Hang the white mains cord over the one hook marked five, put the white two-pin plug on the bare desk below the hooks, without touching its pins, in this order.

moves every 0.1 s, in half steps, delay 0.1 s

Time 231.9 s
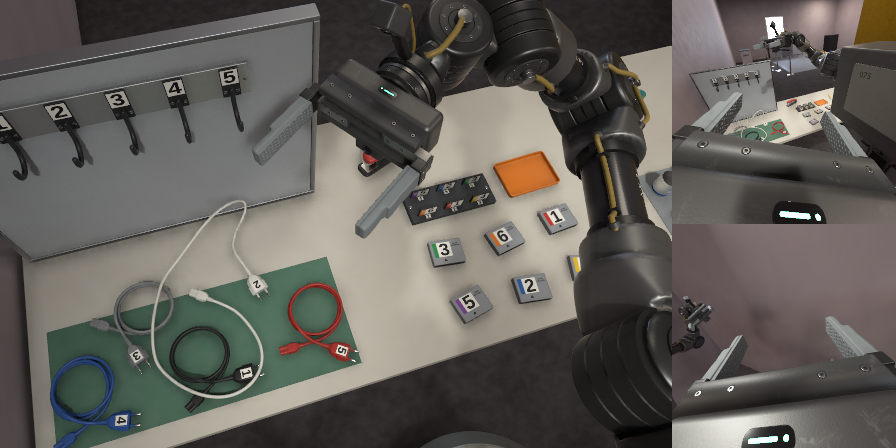C563 R500605309437507423423506563110e596641369 L522615178504507600595531494110e557657088

hold
R497508500502502496500
R492520503503508490495
R486536505508514484500
R482550509510518477492
R479554509511518474500
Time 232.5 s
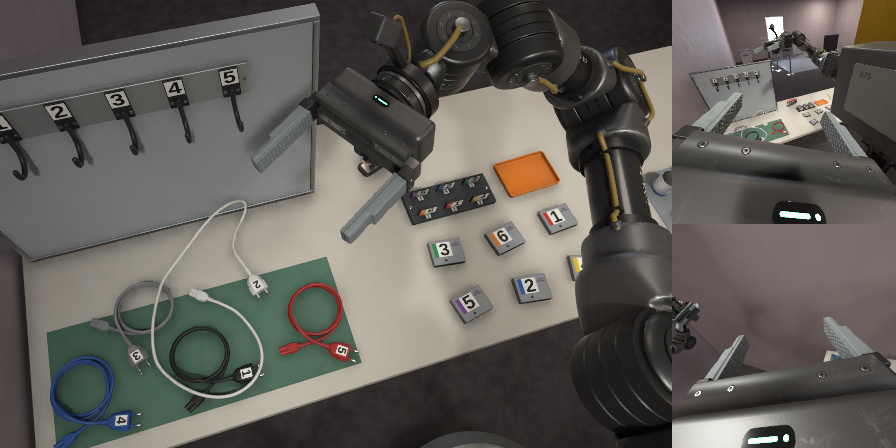C563 R497612311432518429430511570102e598637369 L522615178504507600595531494110e557657088

R477556510509520473496
R477558510511522471500
R480558510512522473497e481472505
R480558510512522473500e474472505
R480558510511522471500e466470506
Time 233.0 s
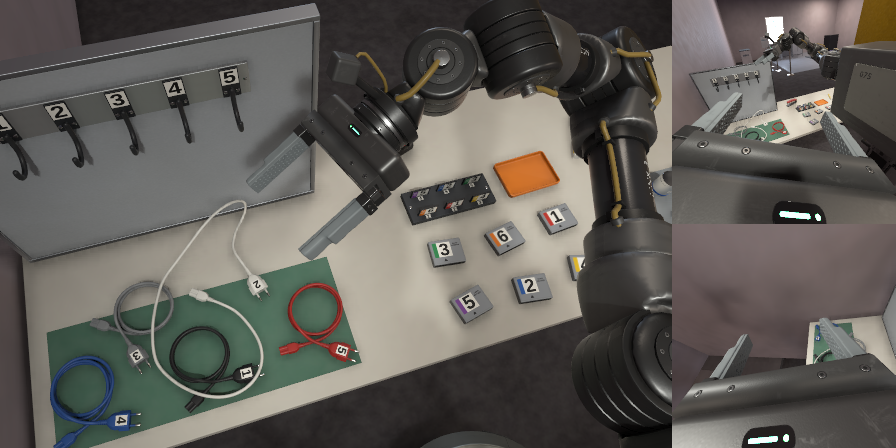C563 R492627313427542446448518584095e594629370 L522615178504507600595531494110e557657088

R480560510511522471500
R481560512512522473500
R483562513512522473500
R483564513509524473496
R484568515508524474500
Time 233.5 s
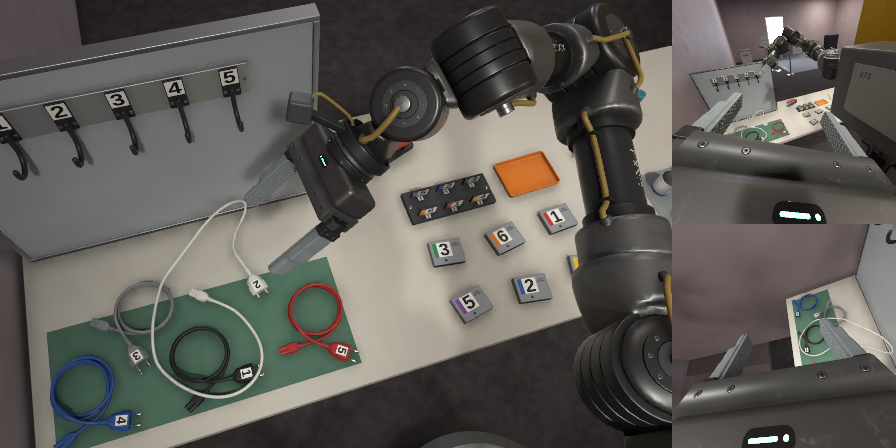C563 R487644317432564466472520594095e582622370 L522615178504507600595531494110e557657088

R483574518509526476489
R483578521507528477500
R484582522507530480492
R484588525505530481500
R485592527505532484493
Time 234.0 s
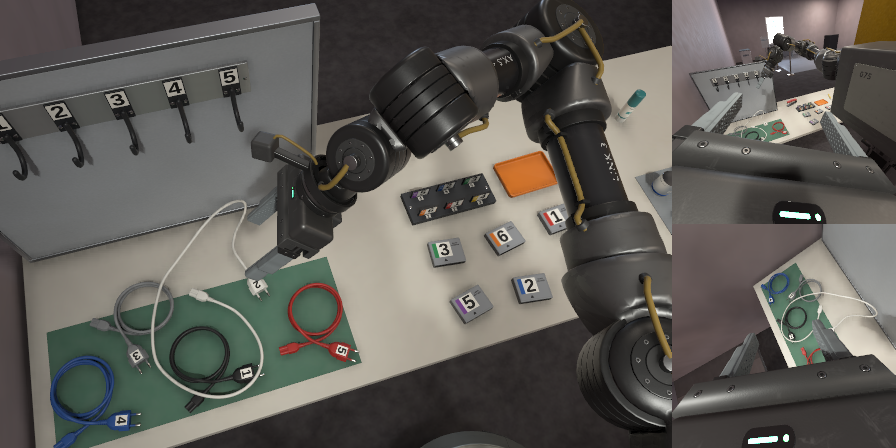C563 R482665322441579487501517599076e569620369 L522615178504507600595531494110e557657088

R486596531505534486500
R487598533503536490500
R490602533501536492500
R492600532501536492494
R492598532503536490500
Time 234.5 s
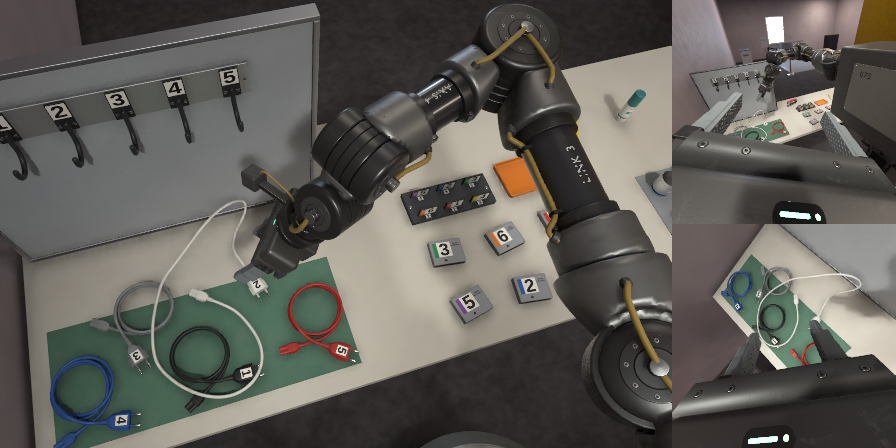C563 R479692331448585506534514593063e558623367 L522615178504507600595531494110e557657088

R493596530504534492493
R495596529504534492500
R496594528501536492496
R499594526501536492500
R499594526503534490500
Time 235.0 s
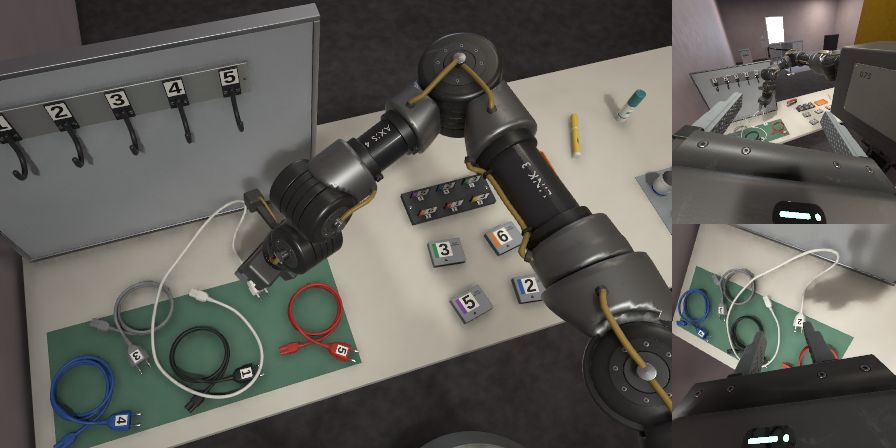C563 R477718338461589523563508577052e545633363 L522615178504507600595531494110e557657088

R498594524503532490500e448544472
R499594521503528490500e451544469
R495590519502522493500e457542470
R495588516502516496500 L502500499
R494572512502512499500
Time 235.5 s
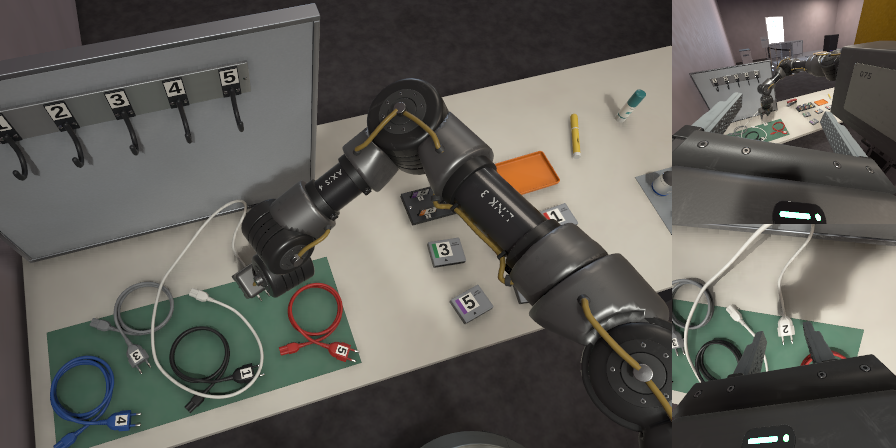C563 R476743344474591533580501561052e533644355 L522615178504507600595531494110e557657088

R498554507502508499500
R498532504
hold
hold
hold
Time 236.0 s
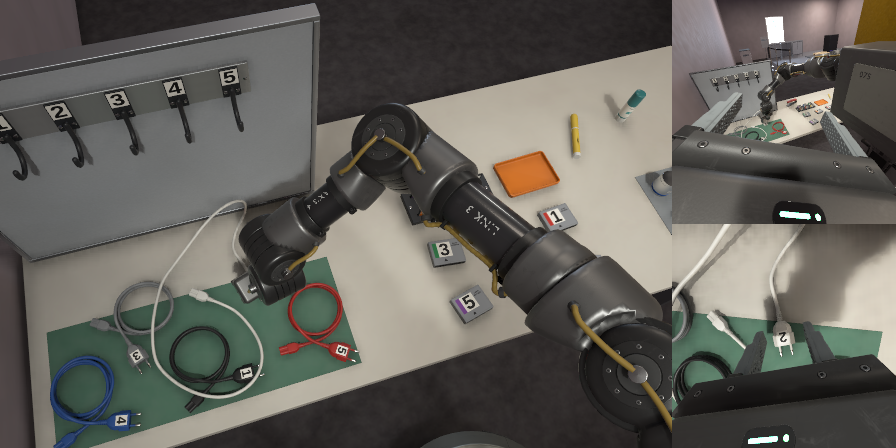C563 R475751345476591535582500558052e530649352 L522615178504507600595531494110e557657088

R500500500
hold
R500504497
R498518491
R496532488500502500500
R497536492
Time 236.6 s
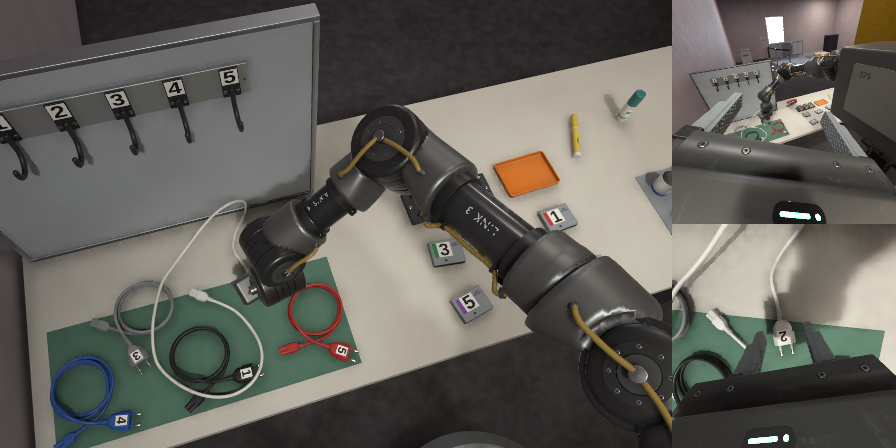C563 R475754344476591534582500558052e529651351 L523615178504507600595531494110e557657088

R499530496
R500516500
hold
hold
R502500499500500500460
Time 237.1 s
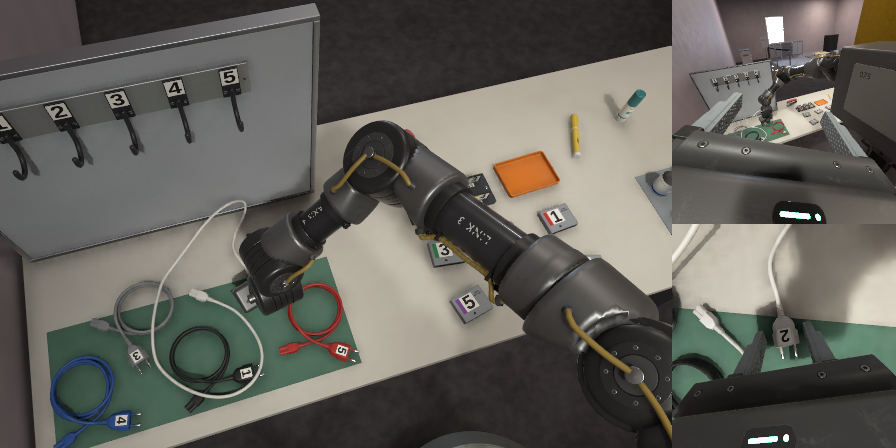C563 R475759343476591535582500557052e528654349 L522615178504507600595531494110e557657088

R502500499500500500460
R500500500500500500460
R500498500500500500460
R500498500500500500465
hold
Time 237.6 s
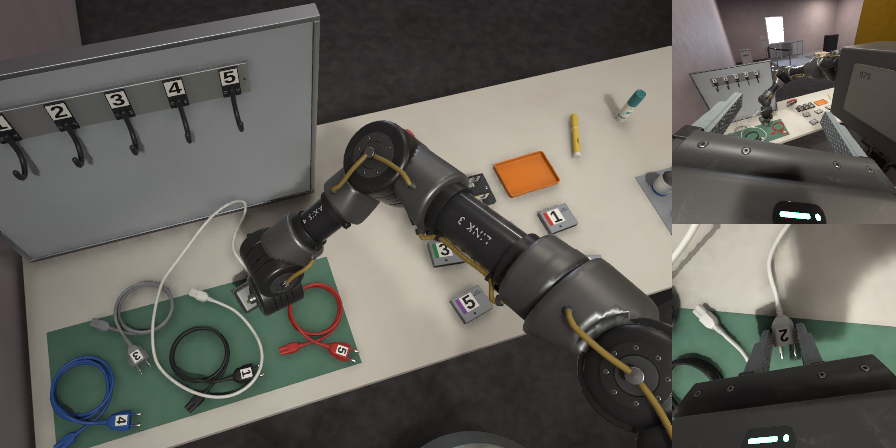C563 R475759343476591535582500557034e528654349 L522615178504507600595531494110e557657088

hold
R500500500
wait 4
R500478500
R500452500498498501500
R503424500497494502500
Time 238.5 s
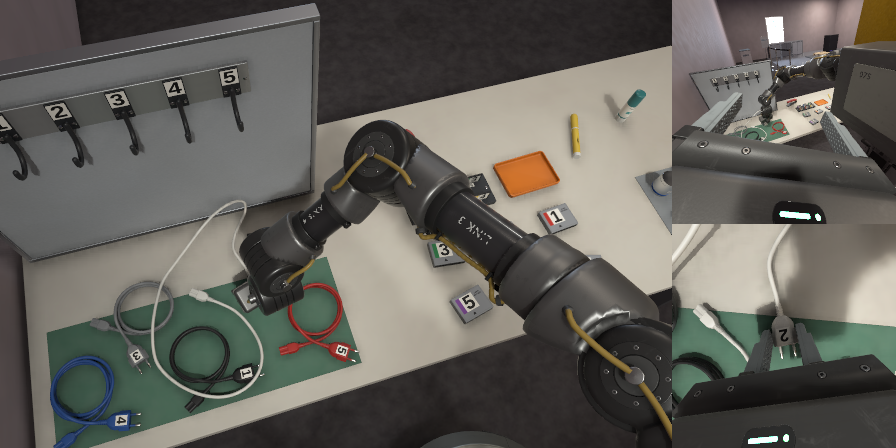C563 R475756343476591534582500557034e529651351 L522615178504507600595531494110e557657088

R507408502498490501500
R512400509500484503500
R515398513502478503500
R519398515504472505500
R524400515504470505500
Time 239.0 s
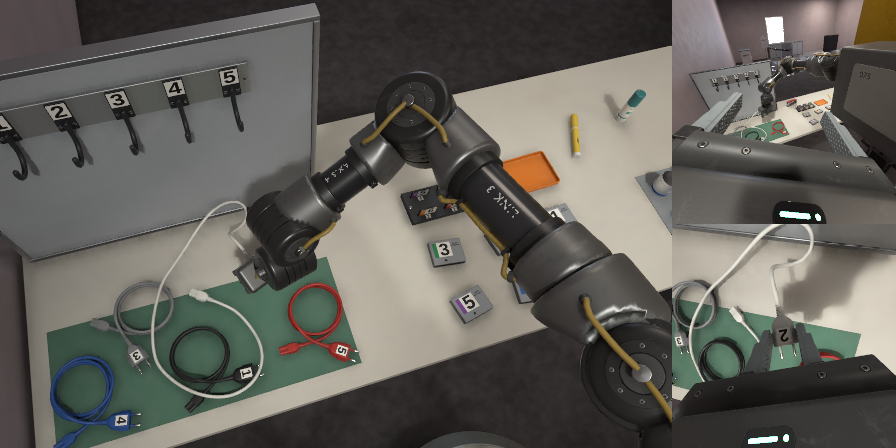C563 R477731345468590530573502568034e542636361 L522615178504507600595531494110e557657088

R529402511504472505500
R529400508506474505500
R529402505508476504500
R528400504510478503500
R524400505511478501500
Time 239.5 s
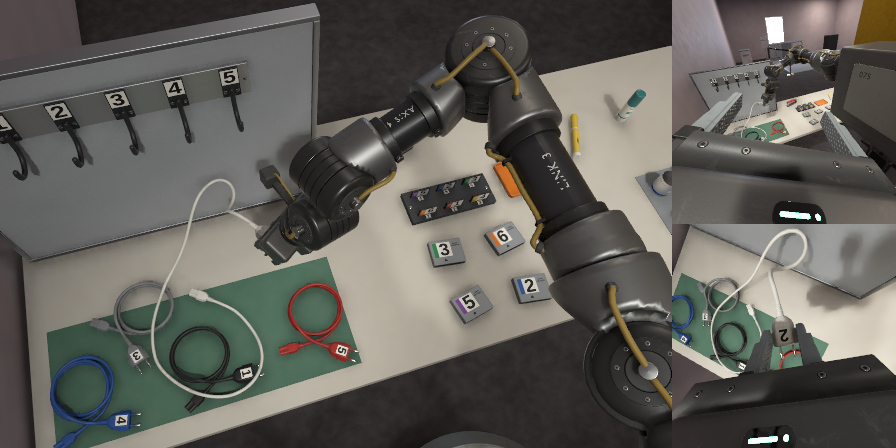C563 R485704348458587526554501584034e560622368 L522615178504507600595531494110e557657088

R516400505513478497500
R512398509515476496500e523470500
R509398511516476495500e519460498
R505402514517476492500e518448497
R504406522517478492500e520440493
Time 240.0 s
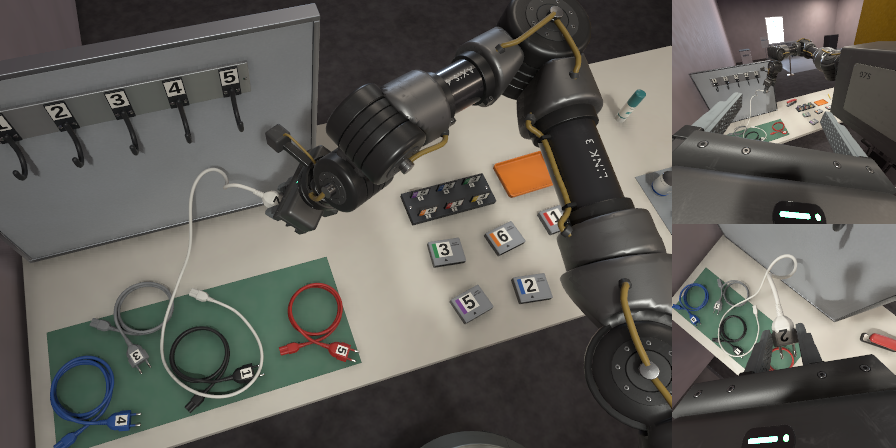C563 R489677350454584528534488593034e567612368 L522615178504507600595531494110e558657088

R500418536514486492500e520436490
R494432548510494493500e516434485
R492452549507498492500e511442484
R494470538e509454486
R496486521503500498500e504474492
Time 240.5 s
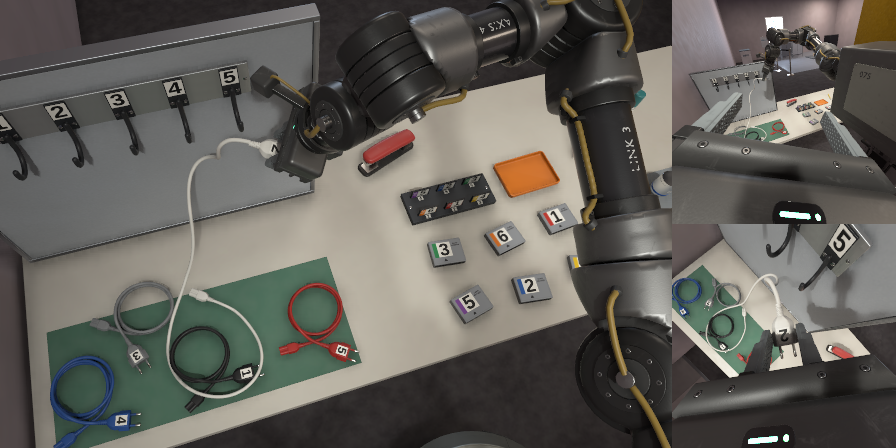C563 R488659360458585532523477594034e571597365 L523615178504507600595531494110e558657088

hold
hold
hold
hold
R497500522e508488497
R493502546e511476491
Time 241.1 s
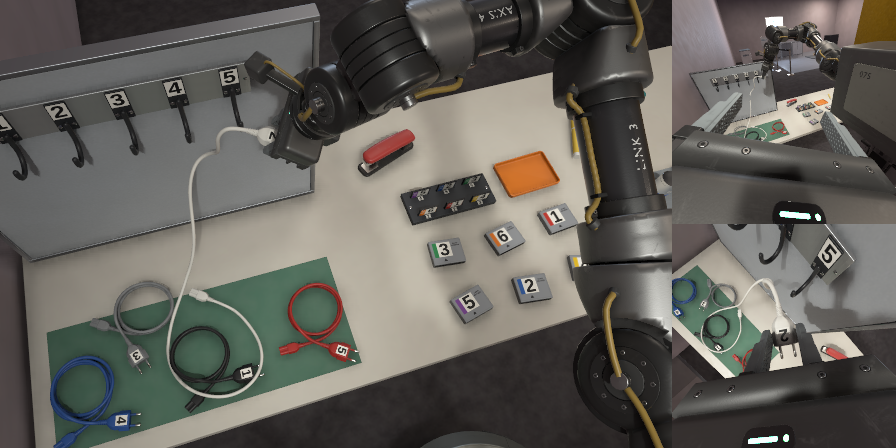C563 R488658362458585532523476594034e571595364 L522615178504507600595531494110e558657088

R489502564502502499500e511468489
R491508567e505478491
R501524550
R515544529503500500500
R527558509
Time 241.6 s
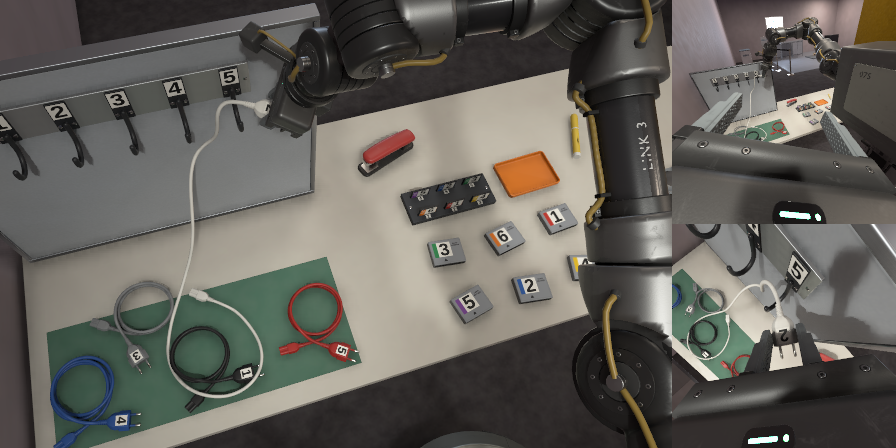C563 R486662377459585533524474594034e574592363 L522615178504507600595531494110e558657088

R534564494500502500500
R541570474499508498500
R546578458499512496500
R549584452501510494500
R554586456501508494500
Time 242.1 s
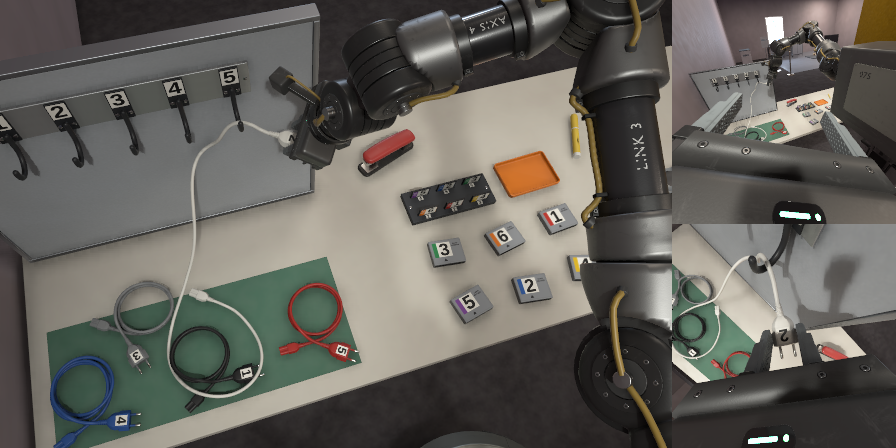C563 R496681372462585536529474592034e574597365 L522615178504507600595531494110e558657088

R556588462499504496500
R557588469498500497500
R556588472498496497500
R559588472498496497500
R559586472496496498500
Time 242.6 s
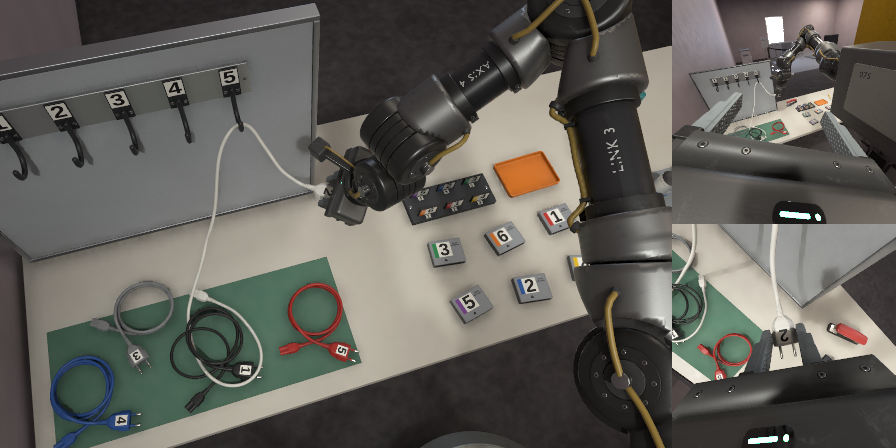C563 R511705363465586537529473592034e572603367 L523615178504507600595531494110e557657088

R564586471493496498500
R569584472492496496500
R571582471489496496500
R575580470486496495500
R577576469484496495500e496542505
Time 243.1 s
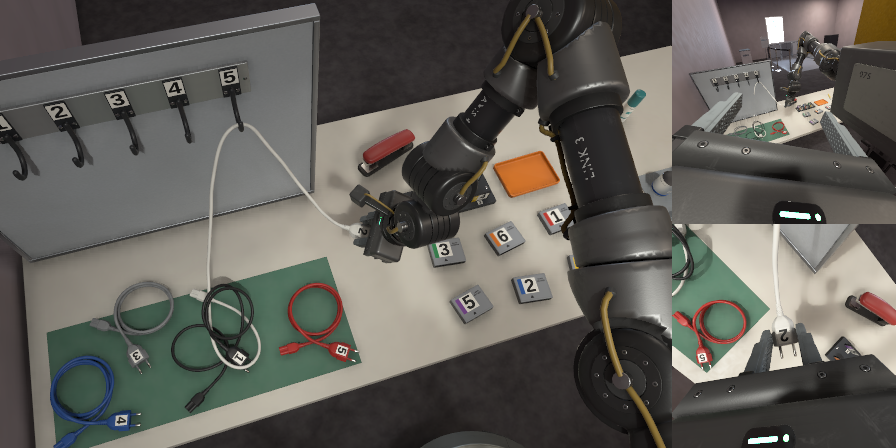C563 R531729355466590529526479594034e570611368 L522615178504507600595531494110e558657088

R580574469481496495500
R577572469482496496500e464548502
R576572472482496496500e438564495
R561570478480498497500e440572491
R504554502485498504500
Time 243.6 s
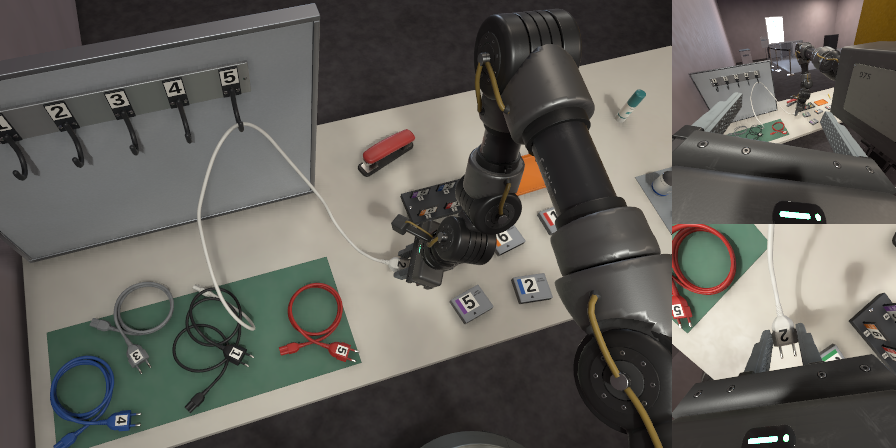C563 R549747348469594514523493597034e560627368 L523615178504507600595531494110e558657088

R442532527493496508500
R408512541499496508500
R398502545500498510500
R398500545500498510500
R397500546502498509500
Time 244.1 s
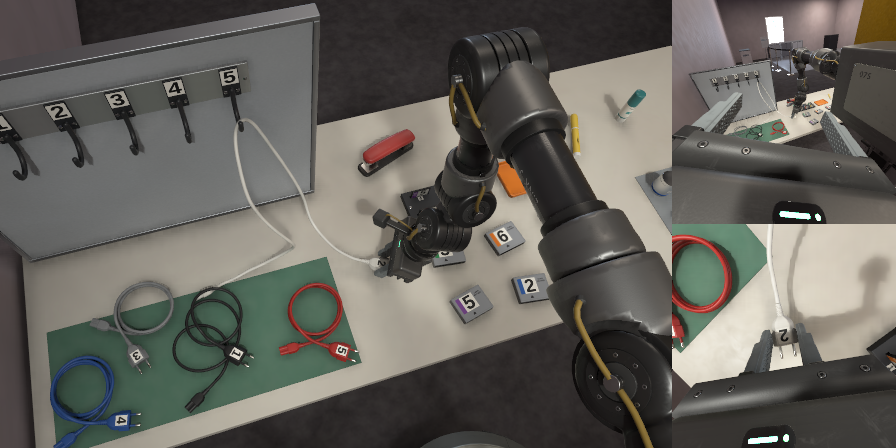C563 R532753356462592508520500598034e558628367 L523615178504507600595531494110e558657088

R398500545503498510500
R400500544503498510500
R402500543503498510500
R403502541502498509500
R414510533500498507500
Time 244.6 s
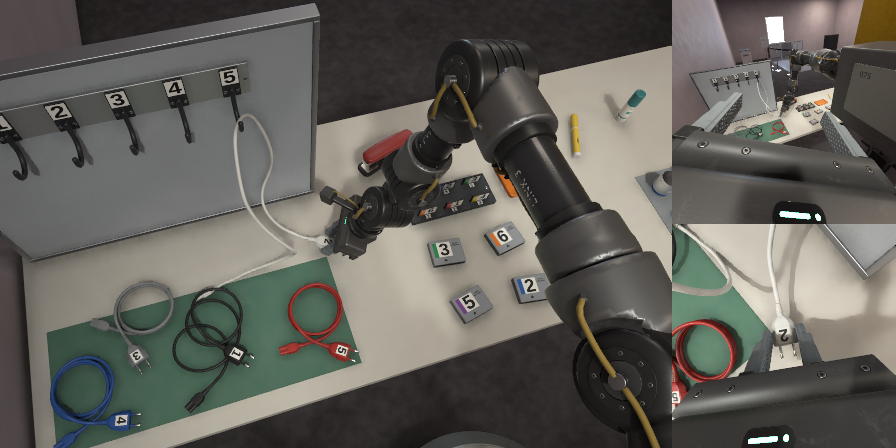C563 R505754367454588509518500598034e554633366 L522615178504507600595531494110e558657088

R433516524502498506500
R454522513
R471522505
R486514501
R496504501
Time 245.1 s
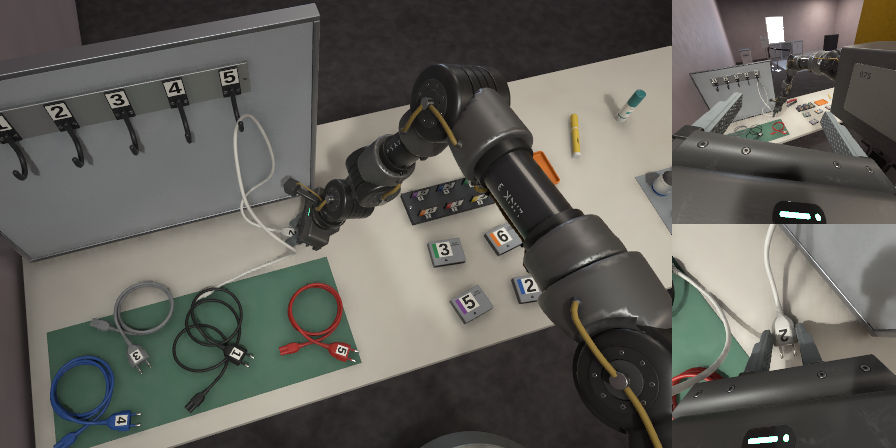C563 R490759372451587509517500599034e549640363 L522615178504507600595531494110e558657088

hold
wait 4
R500500500500500500517
hold
hold
hold
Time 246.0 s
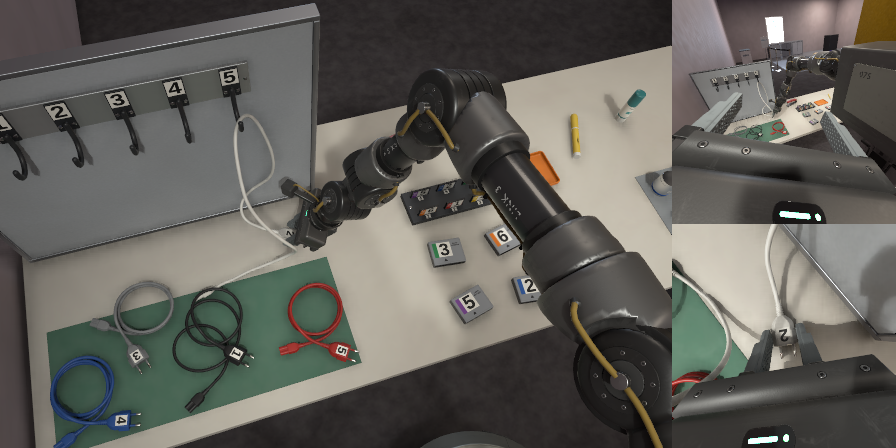C563 R490759372451587509517500599045e548640363 L522615178504507600595531494110e558657088

R503496500
R510482500
R518464501
R530448497
R540438490
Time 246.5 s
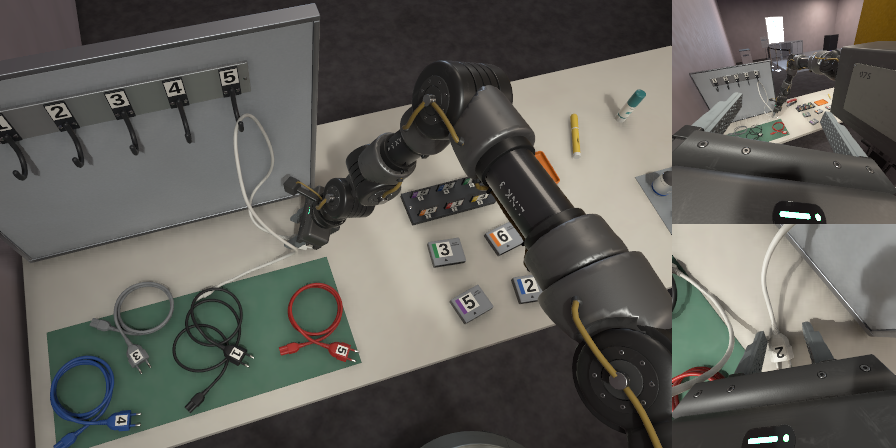C563 R493754372451587509517500599051e553634366 L522615178504507600595531494110e558657088

R551436481
R558440471
R563442464e549440508
R563444464e552444505
R560448464
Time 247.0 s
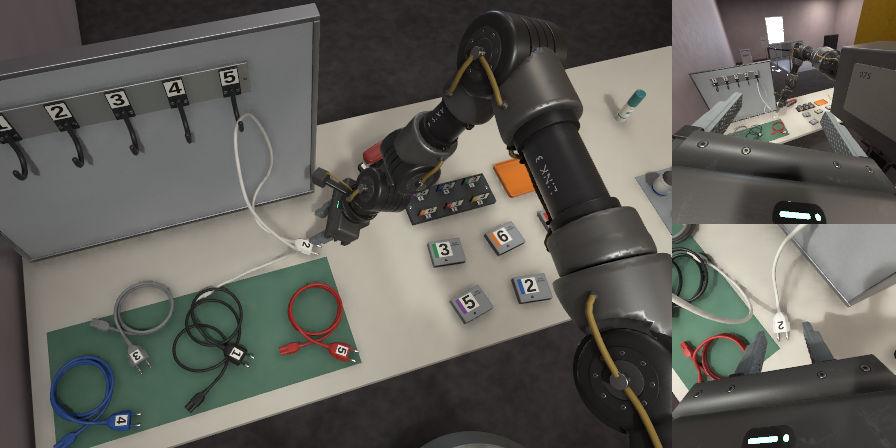C563 R508738365451587509517499599051e566617368 L522615178504507600595531494110e558657088

R556454467
R542464476
R528476484
R513488490
hold
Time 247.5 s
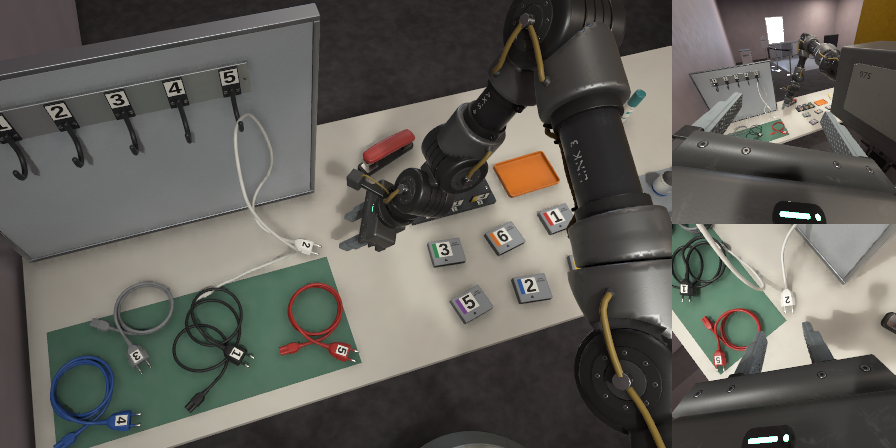C563 R519728358451587509517500599051e572608368 L523615178504507600595531494110e558657088

hold
hold
R493500480499502498500
R483502458499506498500
R473504435499508498500
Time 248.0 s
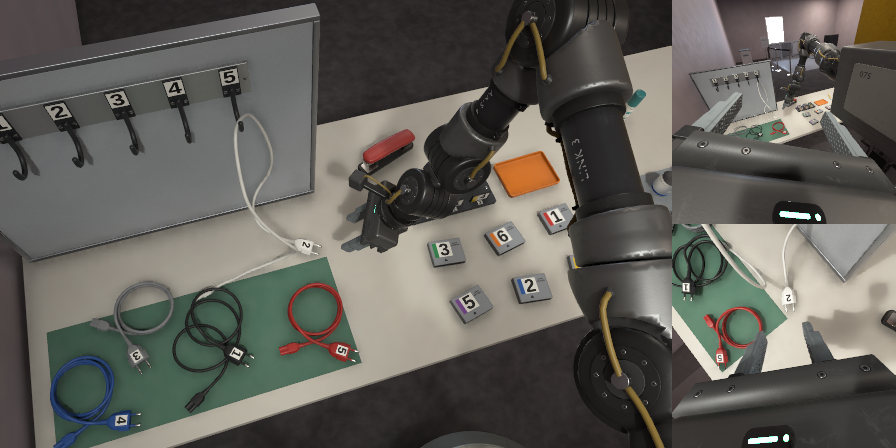C563 R518728356451587509518500598051e571610368 L523615178504507600595531494110e558657088

R465504421499508498500
R459506413499510496500
R456508410499510496500
R450510415499510496500
R442512421498510497500
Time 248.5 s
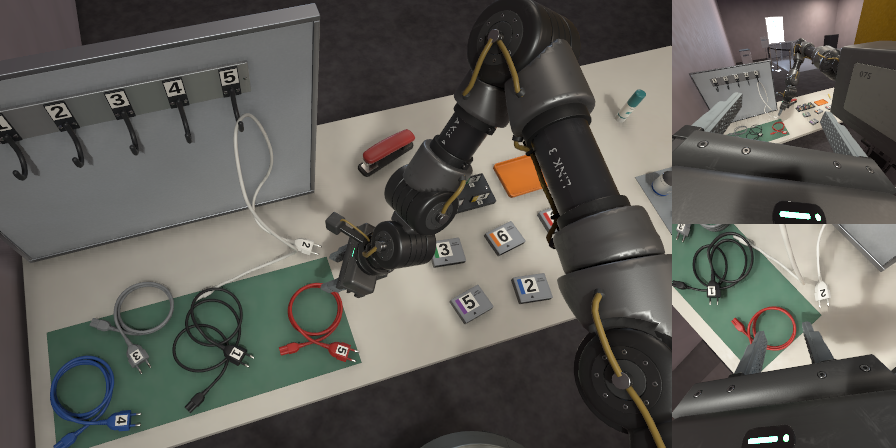C563 R508730334455588512526501596051e558623367 L522615178504507600595531494110e558657088

R432516428498512497500
R427520438500512497500
R421522447500510497500
R418526452499510496500
R417528458499510496500
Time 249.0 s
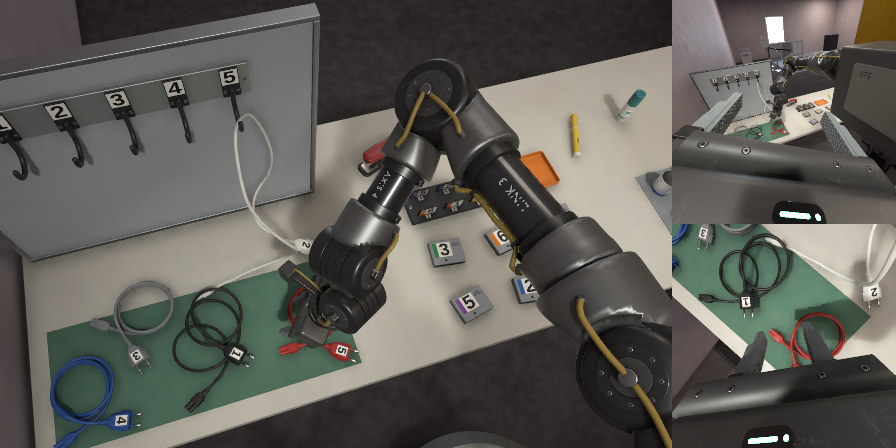C563 R489734317458590515536501593051e537644358 L522615178504507600595531494110e558657088

R421532462500510497500e429548444
R428540469500508497500
R437544477
R455542487500502500500
R471534495
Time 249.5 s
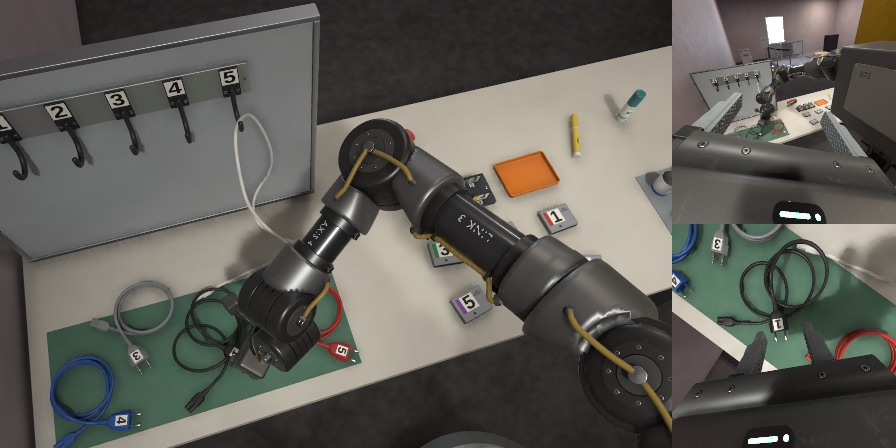C563 R470745308462591517542500591051e524655345 L522615178504507600595531494110e558657088

R488518501
R498506501
hold
hold
R500510500
